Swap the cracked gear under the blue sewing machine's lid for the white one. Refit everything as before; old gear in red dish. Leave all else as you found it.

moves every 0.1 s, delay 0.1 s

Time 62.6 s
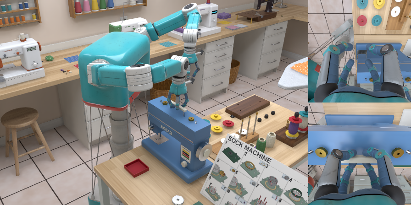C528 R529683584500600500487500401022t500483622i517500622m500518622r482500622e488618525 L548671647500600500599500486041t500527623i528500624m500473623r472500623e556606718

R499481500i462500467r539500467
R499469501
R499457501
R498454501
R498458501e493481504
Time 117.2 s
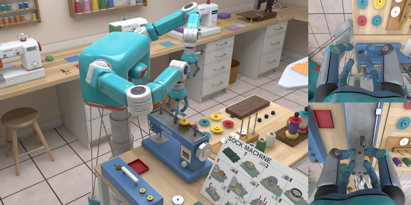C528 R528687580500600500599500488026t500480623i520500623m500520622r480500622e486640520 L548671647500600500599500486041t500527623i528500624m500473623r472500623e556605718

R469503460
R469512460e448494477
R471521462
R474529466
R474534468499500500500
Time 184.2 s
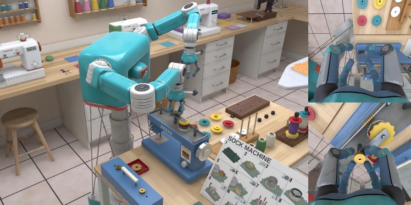C528 R527692586500600500429500430032t500477623i523500623m500523623r477500623e491639524 L548671647500600500599500486041t500527623i528500624m500473623r472500623e556605718

R499499500500443500500
R500499500500443500500
R500499500499444499500e500498500
R499499500499444499500
R499498500500444500500
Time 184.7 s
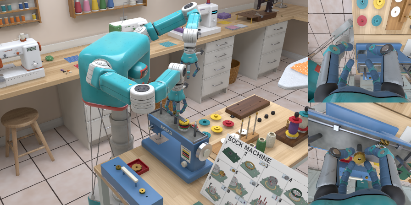C528 R528692586500600500527500404032t500477623i523500623m500523623r477500623e491640523 L548670647500600500599500486041t500527623i528500624m500473623r472500623e556605718

R499498500500444500500
R499499500500443500500
R499499501499443500500
R499499501499444500500
R499498500499444500500
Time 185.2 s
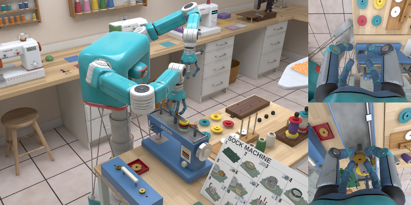C528 R527692586500600500597500477032t500477623i523500623m500523623r477500623e491640523 L548671647500600500599500486041t500527623i528500624m500473623r472500623e556605718

R499498500500444500500
R499499500500444500500
R499499500499448500500
R499499501499467500500
R500498501500488500500
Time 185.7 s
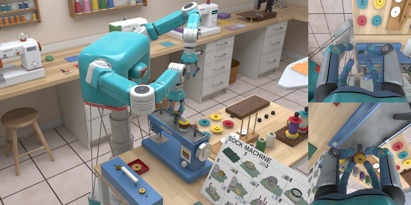C528 R527692586500600500573500568032t500477623i523500623m500523623r477500623e491641523 L548671647500600500599500486041t500527623i528500624m500473623r472500623e556605718

hold
hold
Rt500504500i496500500m500497500r504500500
R499499500500502500500t500505500m500496500r505500500
R499499500500503500500t500505500i495500500r505500500
R499499500500507500500t500505500i495500500m500496500r505500500
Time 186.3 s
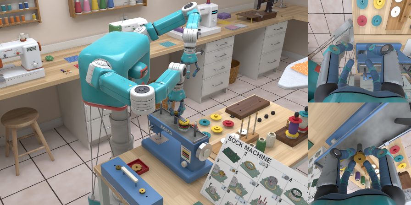C528 R528692586500600500570500571027t500480623i521500623m500521623r479500623e491641524 L548671647500600500599500486041t500527623i528500624m500473623r472500623e556605718

R499499501500520500500t500505500i495500500m500496500r505500500
R499499501500534500500t500501500i499500500m500500501r501500500
R499499501500545499500t500506497i492500496m500493497r508500496e500495500
R499499501500551499500t500511494i485500492m500485492r516500491
R499499500501554500500t500515492i481500489m500480489r521500488
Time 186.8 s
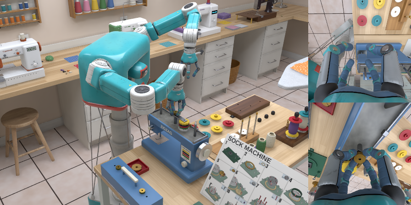C528 R527692586500600500595500531023t500483624i518500623m500519623r482500624e491640524 L548670647500600500599500486041t500527623i528500624m500473623r472500623e556605718

R500499500501555500500m500482490r520500489
R500498500500556500500t500513493r519500490
R500498500500555500500
R500498500501555500500
R499498500501555499500
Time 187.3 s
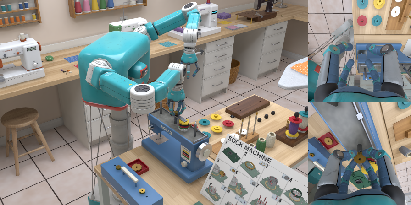C528 R527692586500600500576500435020t500484623i517500622m500517622r484500623e491640524 L548671647500600500599500486041t500527623i528500624m500473623r472500623e556605718

R499498500500555500500
R500498500500556500500e501496501
R499498500500555500500
R499498500500555500500
R499498500500555500500
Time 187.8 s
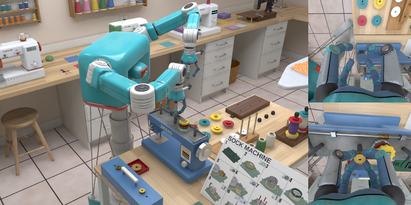C528 R527692586500600500482500402020t500484623i517500622m500517622r484500623e491639523 L548671647500600500599500486041t500527623i528500624m500473623r472500623e556605718

R499498500500555500500
R499498500500555500500
R499498500500555500500
R499498500500556500500e500497499
R499498500500555500500
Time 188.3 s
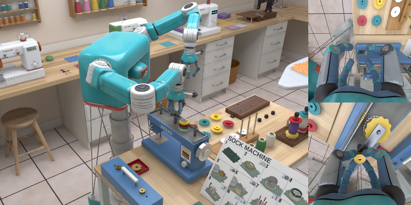C528 R528692586500600500406500465020t500484623i517500622m500517622r484500623e491639524 L548671647500600500599500486041t500527623i528500624m500473623r472500623e556605718

R498498500500555500500
R498498500500555500500
R499498500500555500500
R498498500500555500500
R498498500500555500500e499497499
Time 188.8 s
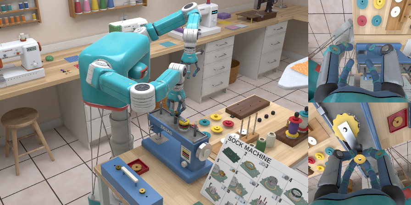C528 R528692586500600500422500563020t500484623i517500622m500517622r484500623e491639524 L548671647500600500599500486041t500527623i528500624m500473623r472500623e556605718

R499498500500555500500
R499498501500556500500
R499498501501552499500
R499498501501532499500
R499498501500511500500
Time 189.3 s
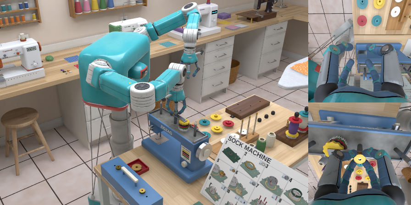C528 R528692586500600500513500599020t500484623i517500622m500517622r484500623e491638523 L548671647500600500599500486041t500527623i528500624m500473623r472500623e556605718

hold
hold
R499498501500499500500t500510495i487500494m500487494r515500493
R499498501500496500500t500504498i495500498m500495498r505500498
R499498501500487500500t500499500i501500500m500501500r499500500
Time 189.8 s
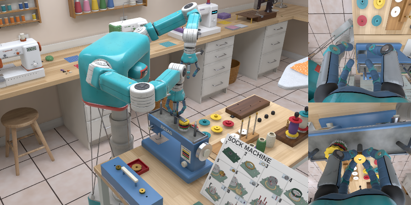C528 R528692586500600500522500597020t500484623i517500622m500517622r483500623e491638524 L548671647500600500599500486041t500527623i528500624m500473623r472500623e556605718

R499498501500476500500t500498500i502500500m500502500r498500500
R499498500500462500500t500497500i503500500m500503500r497500500
R499498500500450500500t500496500i504500500m500504500r496500500
R499498500499445500500m500503500e500499500
R499499500499443500500t500497500i502500500
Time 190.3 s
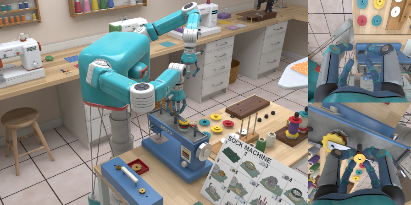C528 R528692586500600500467500594027t500480623i520500623m500520623r480500623e491638523 L548671647500600500599500486041t500527623i528500624m500473623r472500623e556605718

R499499501500443500500
R499499500500443500500r499500500
R499499500500444499500m500501501
R499499500500444499500
R499498500499443500500i501500501
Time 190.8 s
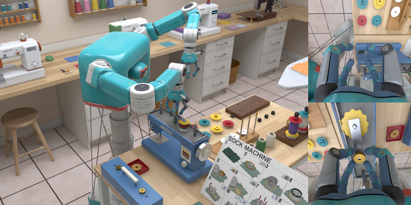C528 R527692586500600500401500517032t500477623i522500623m500522623r477500623e491639523 L548671647500600500599500486041t500527623i528500624m500473623r472500623e556605718

R499498500499443500500
R500498501500443500500i501500500e501497500
R499499500500444500500
R499499500500444500500
R499499500500443500500
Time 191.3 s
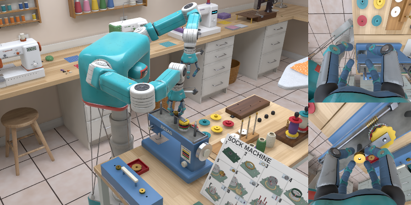C528 R528692586500600500438500422033t500477623i523500623m500523624r477500623e491639523 L548671647500600500599500486041t500527623i528500624m500473623r472500623e556605718

R499499501500443499500
R499498501499443499500
R499498500499443500500
R499499500500444500500
R499499500500444500500
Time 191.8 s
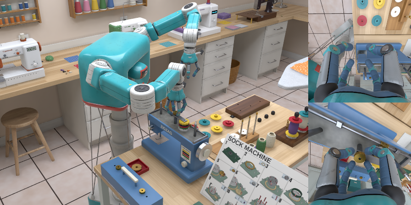C528 R527692586500600500539500408033t500477623i523500623m500523624r477500623e491640523 L548671647500600500599500486041t500527623i528500624m500473623r472500623e556605718

R499499500499443500500
R499499500499443500500
R500499500500443500500
R500499500500443500500
R499499500499448500500e501497501
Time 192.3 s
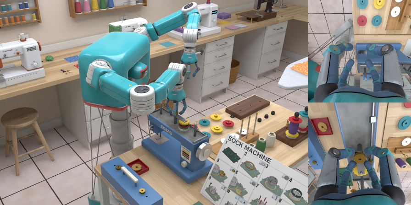C528 R528692586500600500600500490033t500477623i523500623m500523624r477500623e491641523 L548671647500600500599500486041t500527623i528500624m500473623r472500623e556605718

R499499501499467500500
R499498501500488500500
hold
R499499500
Rt500505500i496500500m500495500r505500500
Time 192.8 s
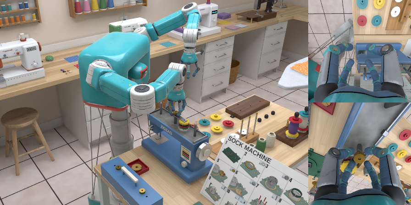C528 R528692586500600500592500540033t500477623i523500623m500523624r477500623e491640524 L548671647500600500599500486041t500527623i528500624m500473623r472500623e556605718

Rt500506500i495500500m500494500
R499499500500502500500t500506500m500494500r506500500
R499499500500503500500t500506500i495500500m500494500r506500500
R499499500500507500500t500501499i495500500m500498499r506500499
R499499500500520500500t500502499i499500500m500497499r502500499
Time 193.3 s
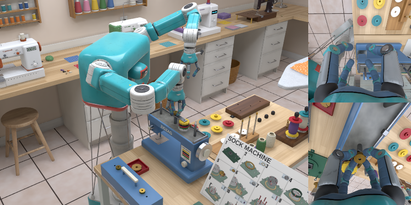C528 R527692586500600500593500537022t500483624i519500623m500518624r482500624e491640523 L548671647500600500599500486041t500527623i528500624m500473623r472500623e556605718

R499499501500534500500t500507496i492500496m500489495r509500495
R499499501500545500500t500513494i485500492m500482491r516500491
R499499500500551500500t500516492i480500489m500478488r521500488
R499498500500554500500i481500490
R499498500500556499500t500513494i484500492m500482490r517500491
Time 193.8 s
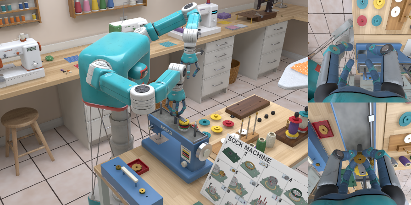C528 R527692586499600500593500463020t500484623i517500623m500517623r484500623e491640524 L548671647500600500599500486041t500527623i528500624m500473623r472500623e556605718

R499498500501556499500t500510495i487500493m500485492r514500493
R499498500501555500500
R499498500500555500500i487500494m500485493e500496500
R499498500500555500500t500511495
R499498500500556500500
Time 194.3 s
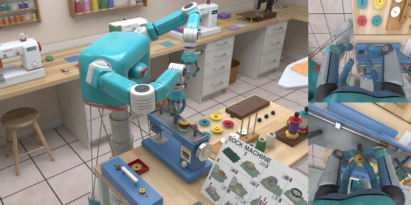C528 R527692586500600500525500403020t500483623i517500623m500517623r484500623e491640523 L548670647500600500599500486041t500527623i528500624m500473623r472500623e556605718

R499498500500556500500
R499498500500555500500i486500493m500484492r515500493
R499498500500555499500t500513494i484500492m500482491r517500492
R499498500500555499500
R499498500501555500500e500496500
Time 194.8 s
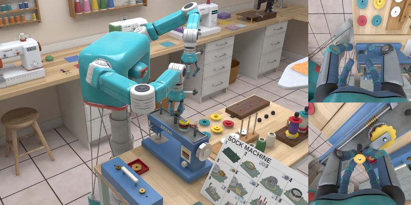C528 R527692586500600500422500437020t500483623i517500623m500517623r484500623e491640524 L548671647500600500599500486041t500527623i528500624m500473623r472500623e556605718

R499498500501556500500t500511495i487500494m500485493r514500493
R499498500500555500500
R499498500500555500500
R499498500500555500500
R499498500500555500500
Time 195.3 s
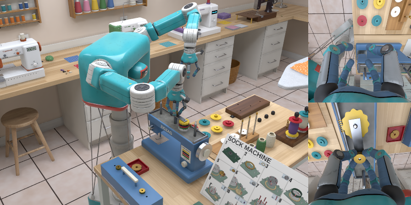C528 R528692586500600500407500536020t500483623i517500623m500517624r483500623e491639523 L548671647500600500599500486041t500527623i528500624m500473623r472500623e556605718

R499498500500556500500
R499498500501556500500
R499498500501555500500
R499498500500555500500e499496499
R499498501500552500500
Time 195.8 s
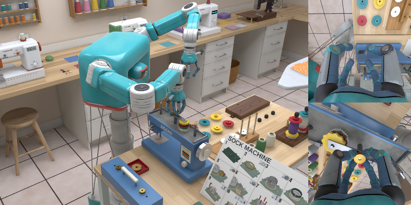C528 R528693586500600500483500599020t500484623i517500623m500517624r483500623e490639523 L548671647500600500599500486041t500527623i528500624m500473623r472500623e556605718

R499498501500532500500
R499498500500511500500
R499498500500502500500
hold
Rt500508496i490500495m500488494r511500495
R499498501500499500500t500503499i496500499m500496499r504500499
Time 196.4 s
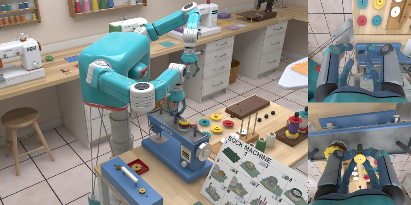C528 R528693586500600500523500597020t500484623i517500623m500517624r483500623e491638523 L548671647500600500599500486041t500527623i528500624m500473623r472500623e556605718

R499498501500496500500t500499500i501500500m500501500r499500500
R499498500500487500500t500498500i502500500m500502500r498500500
R499499500500476500500t500497500i503500500m500503500r497500500
R499498500500463500500t500496500i504500500m500504500r496500500
R499497501500452500500t500495500i505500500m500504500r496500500
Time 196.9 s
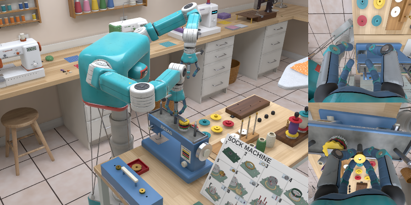C528 R528692586500600500496500600026t500480624i520500623m500520624r480500624e491638523 L548671647500600500599500486041t500527623i528500624m500473623r472500623e556605718

R499498501500447500500t500497499i502500500m500503499r497500499
R499499500499446500500i501500500
R499499500499446499500
R499499500500445499500
R499499500500445500500e500498500
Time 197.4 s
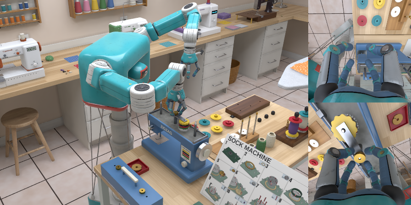C528 R528692586500600500414500551033t500477623i523500623m500523623r477500623e491639524 L548671647500600500599500486041t500527623i528500624m500473623r472500623e556605718

R499498500499446500500
R499498501499446500500
R499499501500445500500
R499499500500445500500
R499499500500446500500
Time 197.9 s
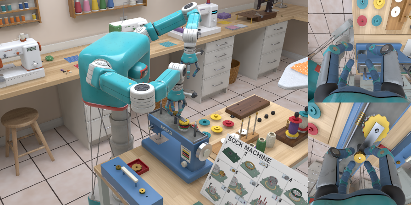C528 R528692586500600500412500452033t500477623i523500623m500523623r477500623e491639524 L548671647500600500599500486041t500527623i528500624m500473623r472500623e556605718

R499498500500446500500
R499498500500446500500
R499499500499446500500
R499499501499445499500
R499499501500445500500
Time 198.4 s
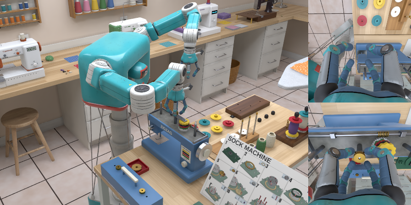C528 R527692586500600500495500400033t500477623i523500623m500523623r477500623e491640523 L548671647500600500599500486041t500527623i528500624m500473623r472500623e556605718

R499499500500446500500
R500499500500446500500
R500498500499446500500
R499499500499445500500e501498501
R499500500500449500500
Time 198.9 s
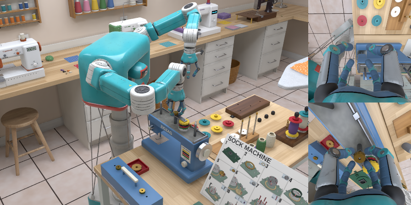C528 R528692586500600500583500444033t500477623i523500623m500523623r477500623e491641524 L548671647500600500599500486041t500527623i528500624m500473623r472500623e556605718

R499500500500469500500
R499498500500489500500
hold
hold
Rt500504500i496500500m500496500r504500500
R499499500500501500500i495500500m500495500
